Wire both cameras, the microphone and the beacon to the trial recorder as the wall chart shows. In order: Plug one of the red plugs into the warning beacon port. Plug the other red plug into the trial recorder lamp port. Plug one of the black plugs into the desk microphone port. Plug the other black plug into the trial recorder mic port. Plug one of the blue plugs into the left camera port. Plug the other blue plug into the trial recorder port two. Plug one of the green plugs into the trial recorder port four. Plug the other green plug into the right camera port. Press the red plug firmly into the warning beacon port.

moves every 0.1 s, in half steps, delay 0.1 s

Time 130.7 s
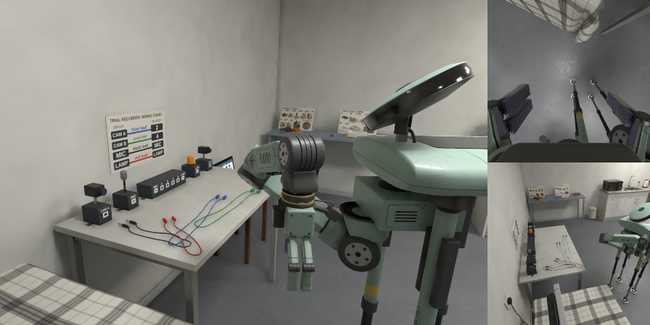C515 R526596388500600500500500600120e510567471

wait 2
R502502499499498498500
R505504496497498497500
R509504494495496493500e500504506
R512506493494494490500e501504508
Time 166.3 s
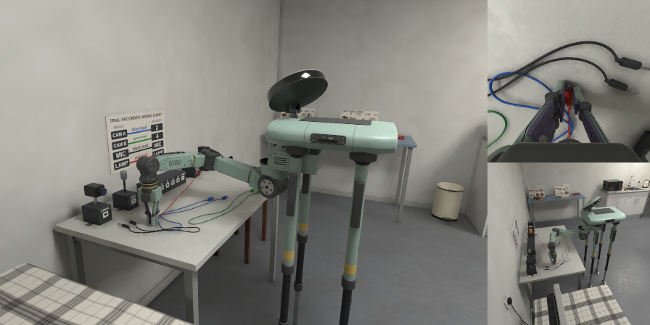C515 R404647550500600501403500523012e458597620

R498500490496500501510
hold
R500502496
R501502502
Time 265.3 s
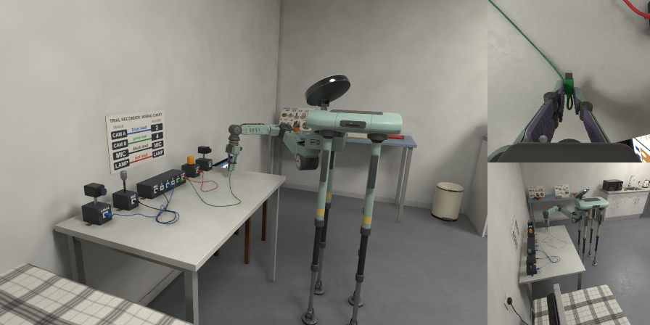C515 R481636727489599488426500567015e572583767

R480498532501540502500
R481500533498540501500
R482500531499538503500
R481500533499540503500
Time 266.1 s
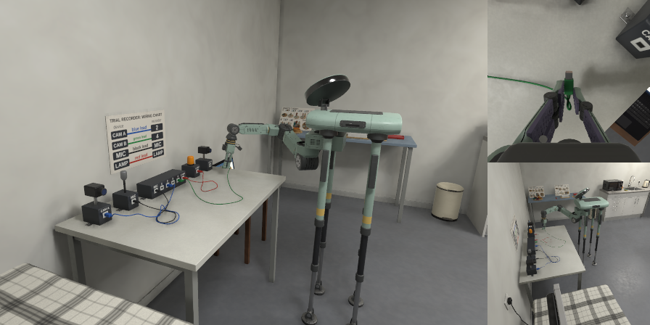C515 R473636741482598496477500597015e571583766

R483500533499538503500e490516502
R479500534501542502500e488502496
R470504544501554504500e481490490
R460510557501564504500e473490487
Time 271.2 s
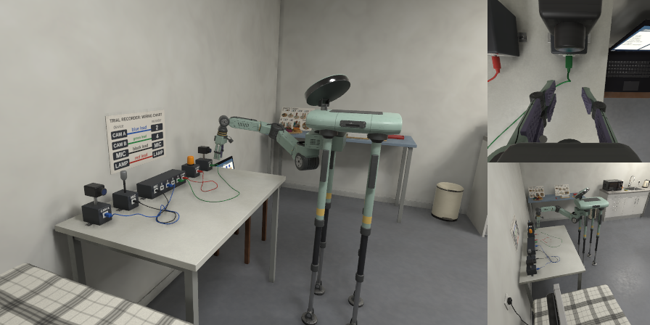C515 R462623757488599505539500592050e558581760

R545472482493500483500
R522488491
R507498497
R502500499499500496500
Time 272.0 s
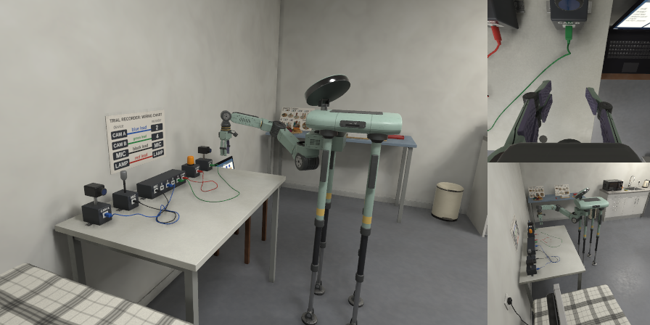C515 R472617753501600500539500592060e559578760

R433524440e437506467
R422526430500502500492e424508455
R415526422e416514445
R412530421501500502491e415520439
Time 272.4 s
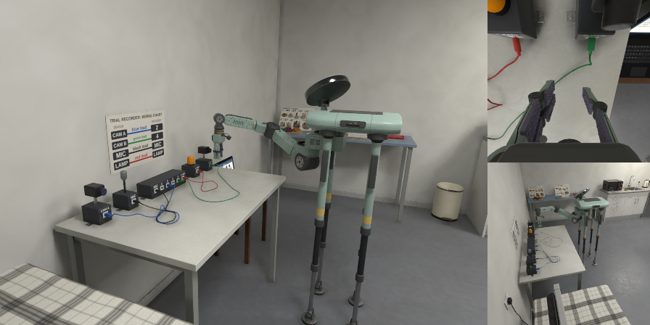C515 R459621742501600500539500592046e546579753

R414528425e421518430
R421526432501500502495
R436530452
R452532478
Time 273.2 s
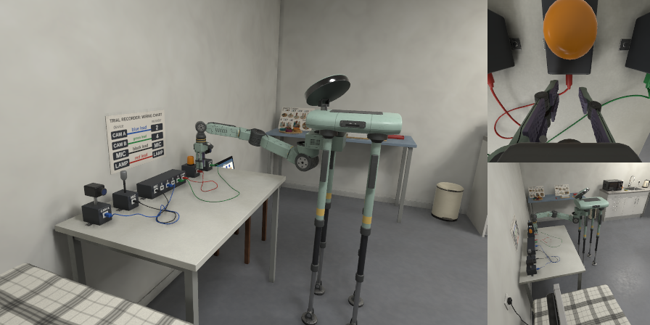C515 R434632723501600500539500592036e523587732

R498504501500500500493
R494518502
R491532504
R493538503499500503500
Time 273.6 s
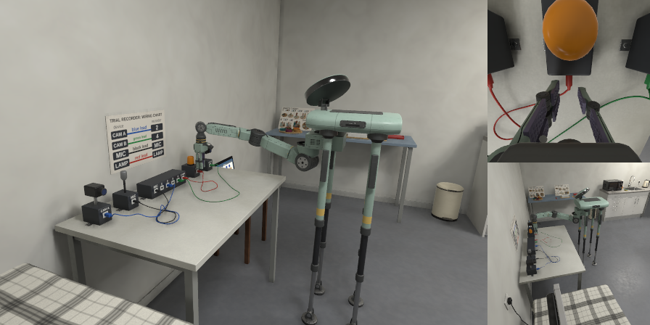C515 R434633723500600500539500592029e522588732

R498530501
R501516502
hold
hold
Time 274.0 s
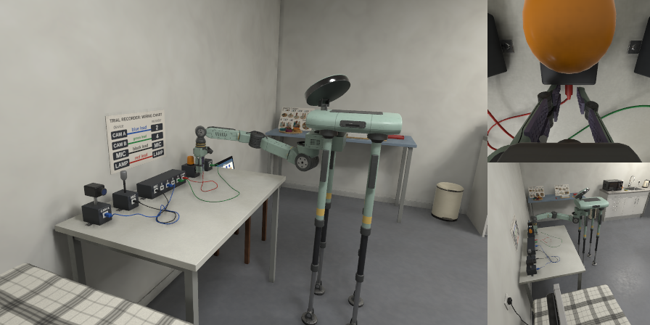C515 R433640723499600500539501592029e522591734

R500498500500500500471
hold
hold
hold
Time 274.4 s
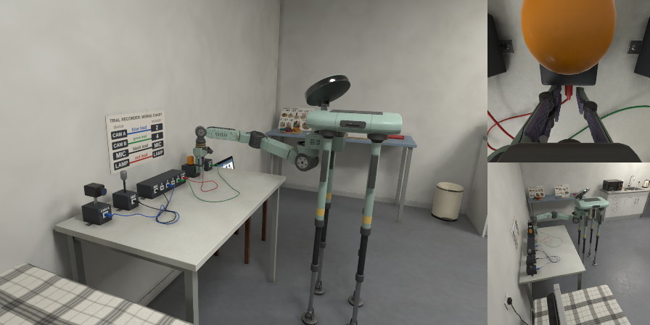C515 R433640723499600500539501592023e522591734

hold
hold
hold
hold
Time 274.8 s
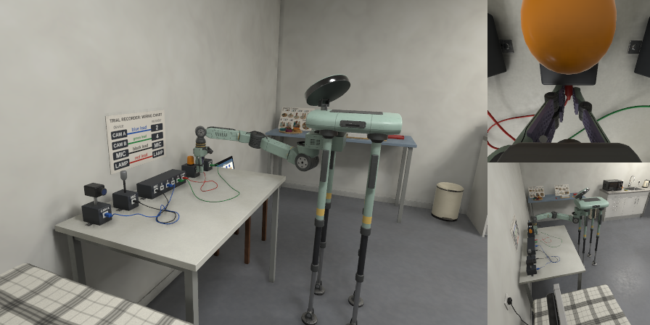C515 R433640723499600500539501592013e522591734

hold
hold
R494500502501500502500
R491500504501500504500
R487500505
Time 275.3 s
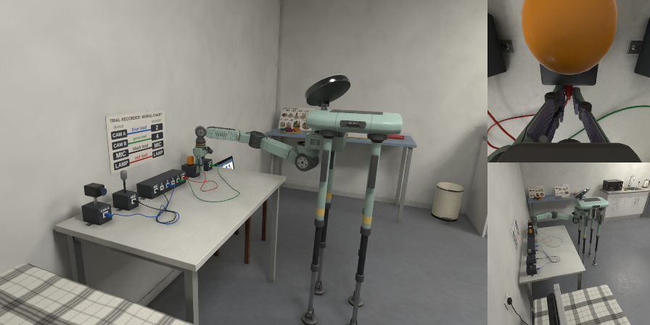C515 R433640723499600500539501592013e522591734

R485500506
hold
hold
R493500503
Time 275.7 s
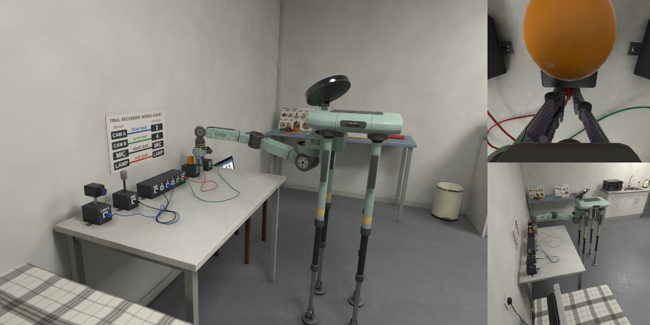C515 R432640724500600500539500592013e521592732

R496500501
R498500501501500502500
R502500499
hold
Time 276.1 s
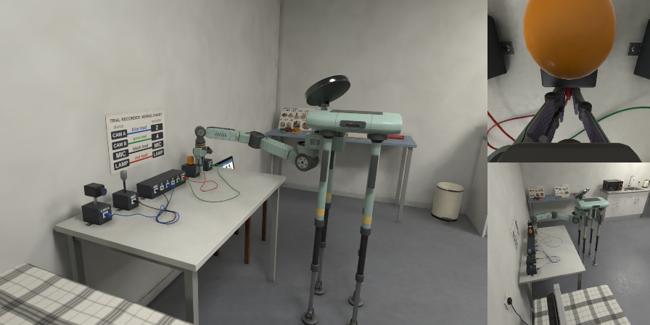C515 R432640724499600500539500592013e522592733

R502500499
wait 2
R502500499499500498519
Re501494497
hold
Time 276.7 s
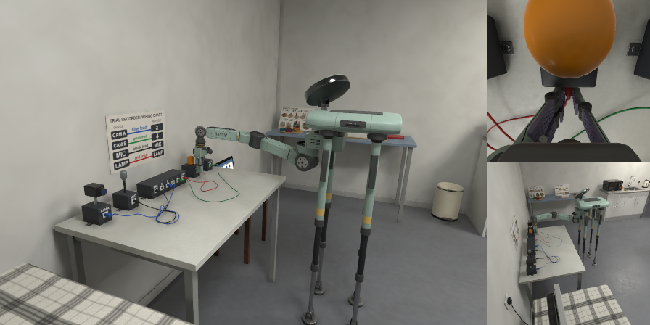C515 R432640724499600500539500592013e522592733

hold
hold
hold
R507484497
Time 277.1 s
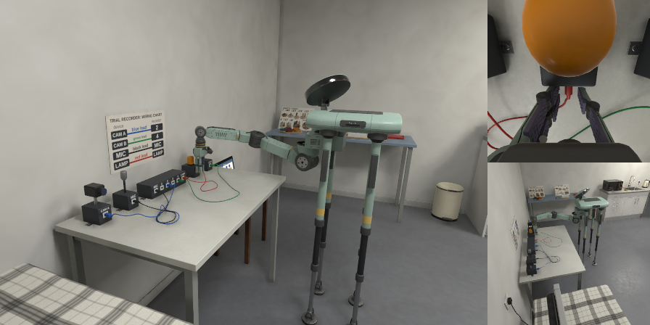C515 R433640723499600500539500592032e522591733

R520456492
R540432482500500500509
R564422472e551448536
R587426463500500500522e563444546
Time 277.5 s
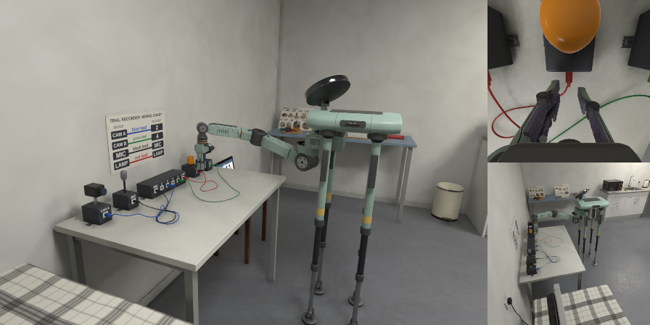C515 R437631721499600500539500592032e526587736

R600436458e568452546
R590452462499500496518e560464536
R572466471e544472523
R548478481
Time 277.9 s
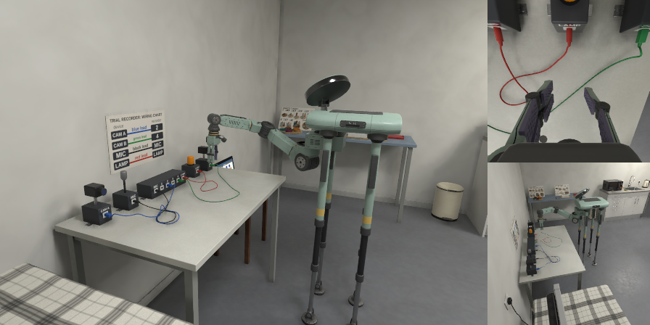C515 R457618713498600501539500592059e540576745

hold
R505498496
hold
hold
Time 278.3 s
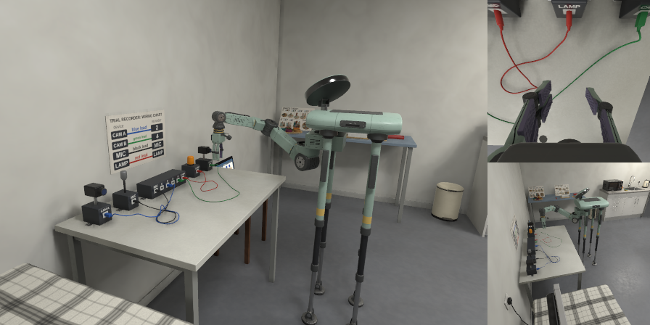C515 R463615711499600500539500592060e543573747

hold
hold
hold
hold
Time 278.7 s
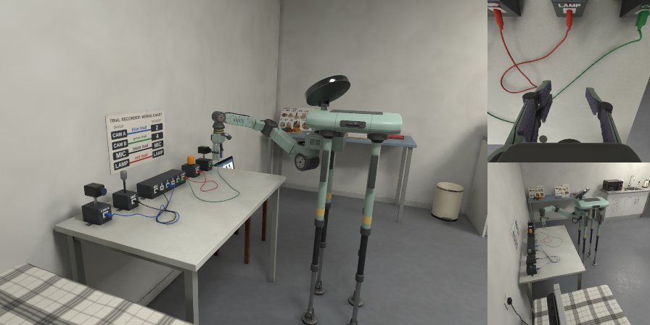C515 R463615711500600500539500592060e543574747

hold
hold
hold
hold
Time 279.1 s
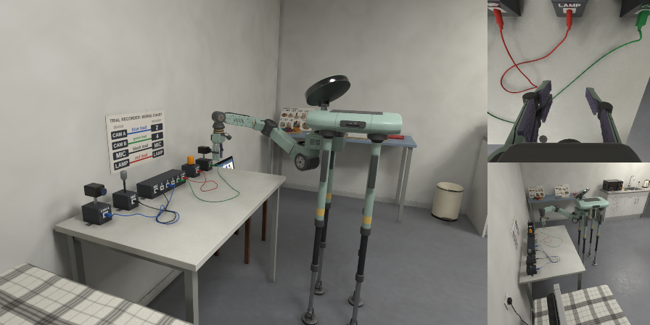C515 R463615711500600500539500592060e543574747

done
